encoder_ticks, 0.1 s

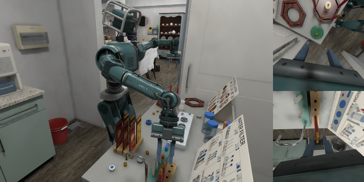R joints 99 58 -120 49 84 -70 77, 524 -646 1005, 6 -40 -91, 99 14 0, 30. L joints 130 77 -119 120 -77 95 -38, 359 341 1113, 0 0 -100, -98 -18 0, 60. Torso joints 464. Base. Camera 592 -1092 1436, -35 86 -37, 93 38 1
3173,2706,686,2607,3008,1257,2920,30,3533,2918,697,3416,1174,3127,1617,60,464,0,0,2048

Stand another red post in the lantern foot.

3121,2694,695,2588,3014,1294,2930,30,3533,2919,697,3416,1174,3127,1617,60,464,0,0,2048
